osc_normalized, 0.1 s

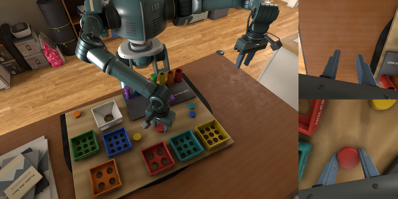R 547 -25 28, 0 0 -100, -65 -76 0, 42. L 424 369 197, 1 1 -100, 10 -100 -1, 33. Base. Camera 913 -119 683, -63 9 -77, 21 98 -5

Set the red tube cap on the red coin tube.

[-0.018, 0.013, 0.056, 0.000, 0.000, 0.000, 0.41, 0.000, 0.000, 0.000, 0.000, 0.000, 0.000, 0.41, 0.000, 0.000, 0.000]
